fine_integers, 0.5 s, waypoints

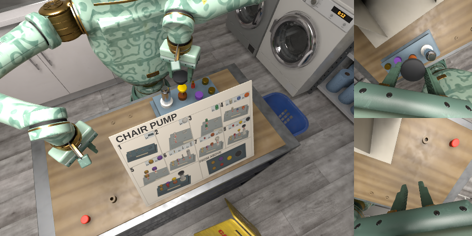R 460 -310 154, 0 0 -100, 55 -83 0, 27. L 347 52 222, 0 0 -100, -70 -71 0, 53. Base. Camera 754 -124 729, -45 17 -87, 40 91 -3
46037,-30999,15362,30070,9082,-29,2677,34692,5173,22171,-29065,11864,-41,5346,0,0,0

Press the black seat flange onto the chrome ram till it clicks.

46025,-30997,15368,30077,9086,-20,2677,32586,-404,19847,-29144,11916,-84,4338,-3,-8,-2
